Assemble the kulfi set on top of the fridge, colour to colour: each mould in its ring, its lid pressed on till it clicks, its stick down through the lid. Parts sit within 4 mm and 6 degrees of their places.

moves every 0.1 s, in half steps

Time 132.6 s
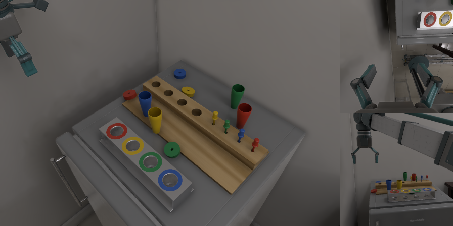C548 R412597378500600500569500428096e409547355

R500500500500500500463
R514504503
R537510510
R567522517
R596530525
R612538529
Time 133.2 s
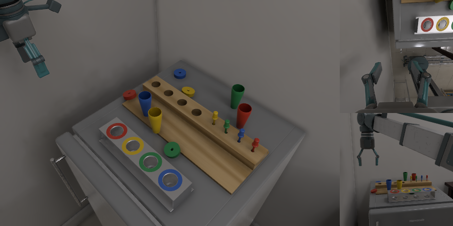C548 R420599380500600500569500428066e416549357

R621542531
R625542530
R626542532
R626542532
R626542532
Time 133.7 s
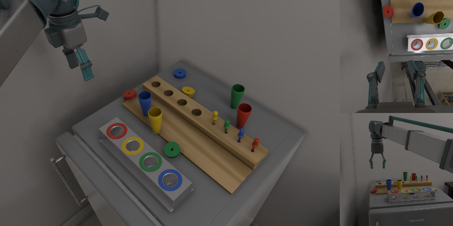C548 R445608386500600500569500428059e438556363

R626542532
R626544532
R623544531
R621546531
R606546526
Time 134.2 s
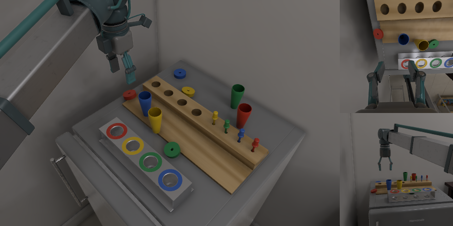C548 R471616393500600500569500428059e461564370

R583544519
R552536512
R526522507
hold
R503502501
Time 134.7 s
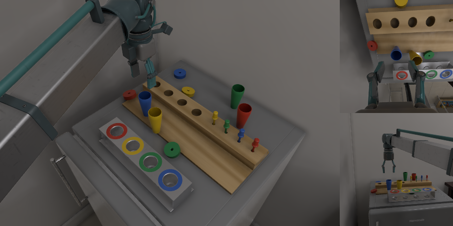C548 R482623395500600500569500428059e471569373

hold
hold
R497530499
R496560498
R496588498
R497596499
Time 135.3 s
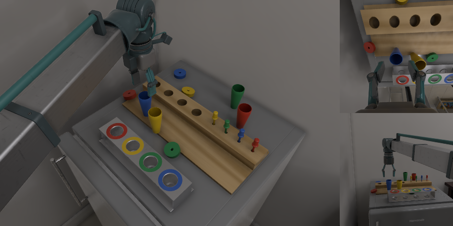C548 R481632395500600500569500428059e470576373

R498580501
R500558500
R500532500
hold
hold
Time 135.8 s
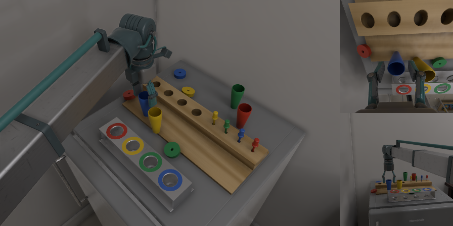C548 R481642395500600500569500428059e470586373

R500500500500500500477
hold
hold
hold
hold
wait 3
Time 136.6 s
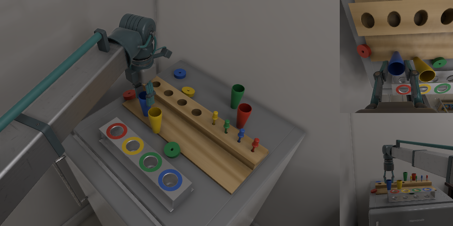C548 R481642395500600500569500428038e470586373

hold
hold
R500472500500500500497
R501440497
R504402491
R504380481
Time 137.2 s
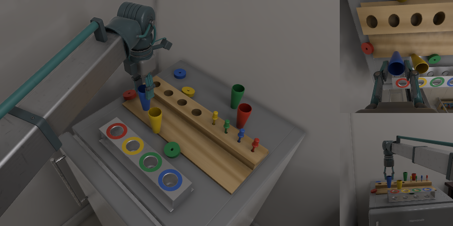C548 R482632394500600500569500428038e470579372

R512370462
R516376443
R526400413
R531428391
R537466371
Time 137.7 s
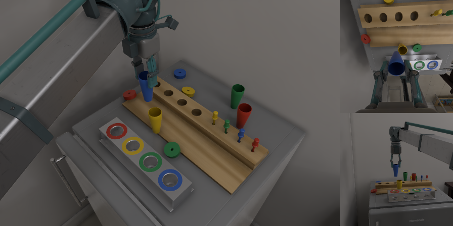C548 R486611380500600500569500428038e473559361

R537496363
R539522362
R540536364
R540544364
R538548365
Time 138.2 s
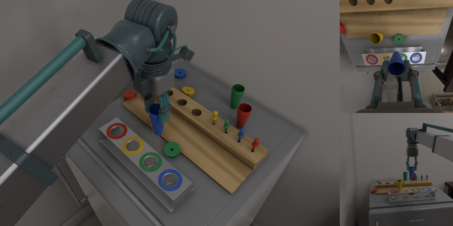C548 R493615352500600500569500428038e479562334

R538550368
R536552373
R530552394
R523548420
R514534454
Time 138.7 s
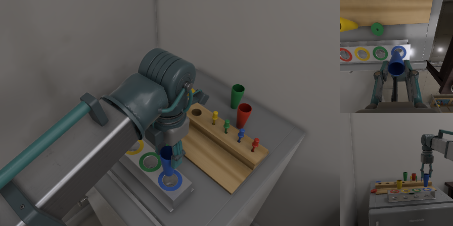C548 R499626330500600500569500428038e483572312

hold
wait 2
R500500500
hold
R500514500
R499538503
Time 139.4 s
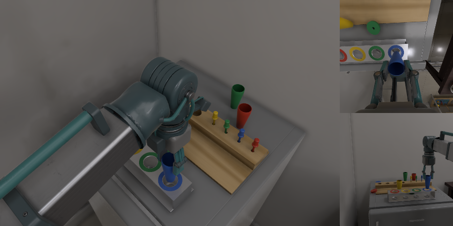C548 R500627328500600500569500428038e484574310

R499560503
R499570503
R500566500
R500550500
R500534500
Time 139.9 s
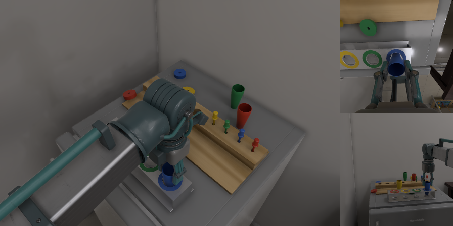C548 R500640328500600500569500428038e483584310

hold
hold
hold
hold
hold
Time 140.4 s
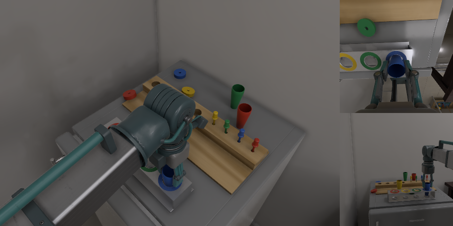C548 R500642329500600500569500428038e483586310

hold
hold
hold
hold
hold
R499504498
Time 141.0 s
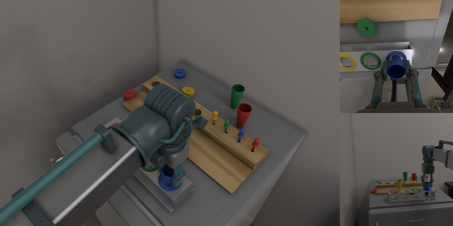C548 R500642329500600500569500428037e483586310

R499508498
R499512498
R500514500
R500512500
hold
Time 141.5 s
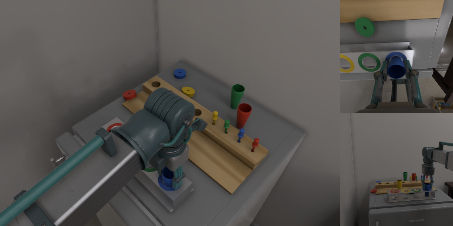C548 R500644328500600500569500428037e483588310

hold
hold
R500500500500500500514
hold
hold
hold
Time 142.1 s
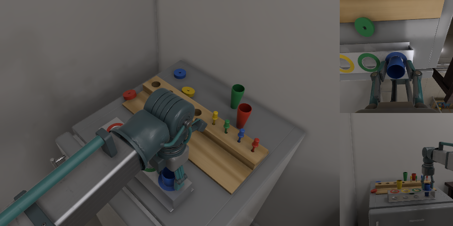C548 R500644328500600500569500428052e483588310

R500494500
R500472500
R503448505
R522432524
R545434545500500500507
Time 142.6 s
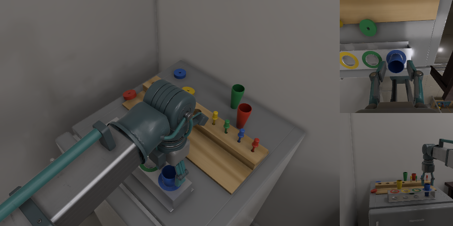C548 R500638329500600500569500428052e484583310

R571454569
R588476584
R596492593
R598500597
R598502597
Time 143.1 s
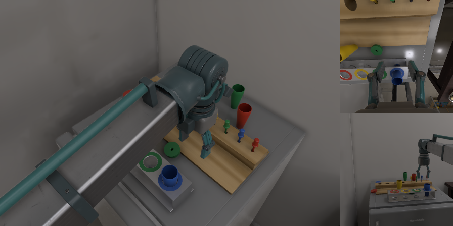C548 R517632345500600500569500428059e500578327

R598504597
R598504597
R599504598
R598504597
R598504597
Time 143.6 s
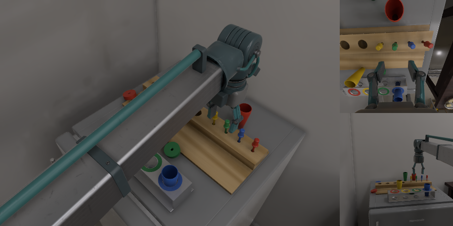C548 R537633364500600500569500428059e520578346

R597504595
R592508591
R577516574
R556522555
R531518530
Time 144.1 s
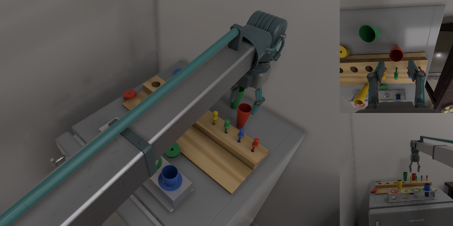C548 R555635381500600500569500428059e538580363

R514510515
hold
hold
hold
R499520498
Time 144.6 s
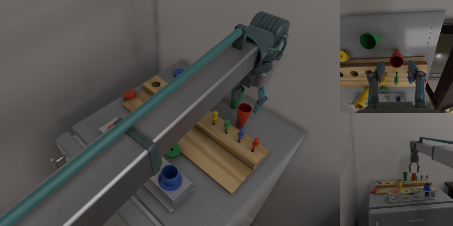C548 R556636383500600500569500428059e539581365

R499538498
R499548498
R500542500
R500524500
R500512500
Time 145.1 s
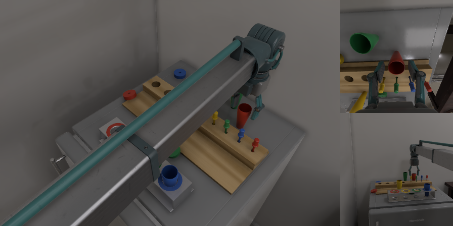C548 R556643383500600500569500428059e539587364

hold
R500502500500500500477
hold
hold
hold
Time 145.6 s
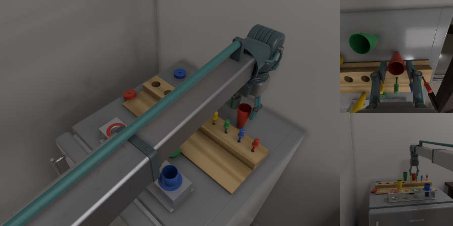C548 R556644383500600500569500428042e539588364

hold
hold
hold
R500500500500500500497
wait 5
R500472500
R494442499
R482404497
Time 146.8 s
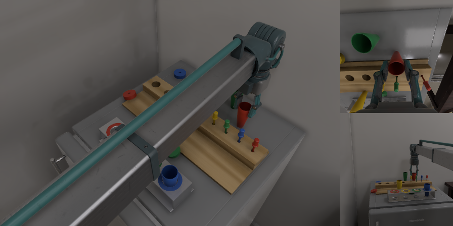C548 R556641383500600500569500428038e539585364

R462384493
R435384491
R412394487
R390414482
R376432479
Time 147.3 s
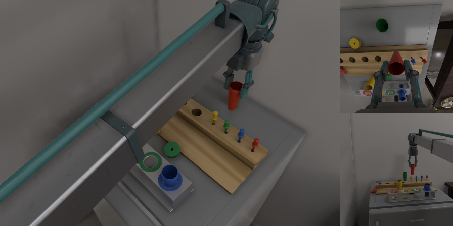C548 R543619381500600500569500428038e527566362

R363454477
R359470478
R356486477
R356494477
R355500475
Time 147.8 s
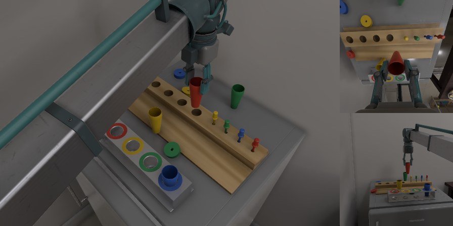C548 R515613377500600500569500428038e500560357

R355502475
R353506476
R354508478
R356512477
R356520477
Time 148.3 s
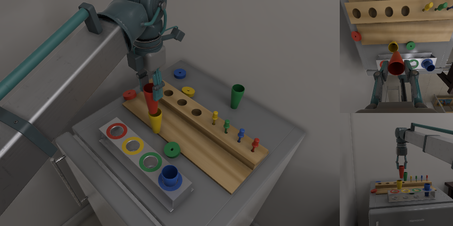C548 R486614372500600500569500428038e473562351

R363536477
R374552480
R408564485
R443566491
R473548495
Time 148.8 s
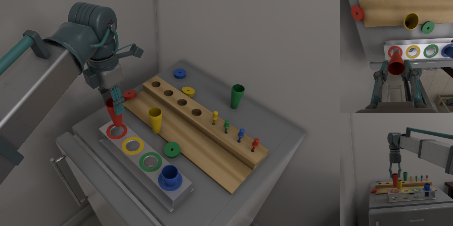C548 R463624369501600500569500428038e452570346

R490528499
hold
hold
hold
R502526499
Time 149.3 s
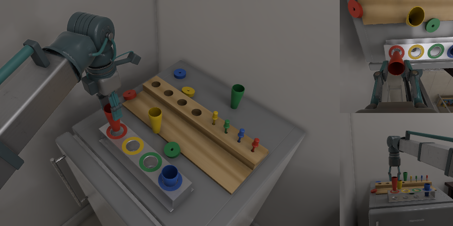C548 R462627368500600500569500428038e451574346

R502550499
R502570499
R500572500
R500558500
R500544500
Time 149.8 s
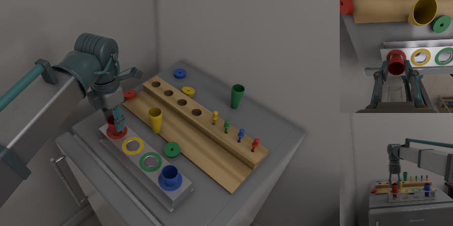C548 R462640368500600500569500428038e452584346

R500524500
hold
hold
hold
R500502500500500500513
hold
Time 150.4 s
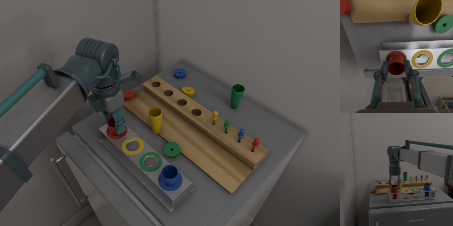C548 R462642368500600500569500428039e451586346

hold
hold
hold
hold
R503484501
R503458501
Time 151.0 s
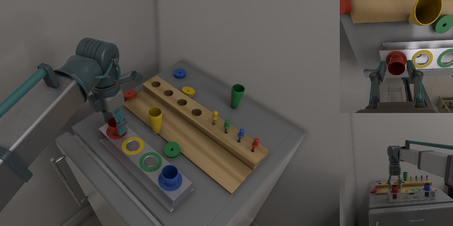C548 R462641368500600500569500428051e451586346

R527440509
R566440522
R605456536500500500507
R627476545
R624496543
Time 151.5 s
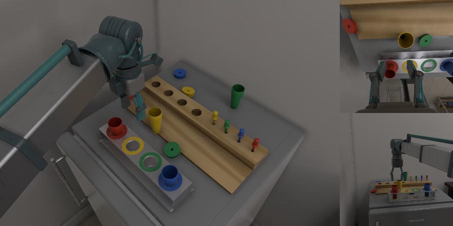C548 R478631374500600500569500428056e464577351

R603512537
R571518524
R539514513
hold
hold
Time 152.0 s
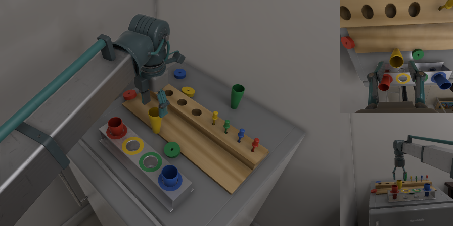C548 R490634378500600500569500428058e477579356

hold
R500520500
R500538500
R502548499
R500542500
R500526500
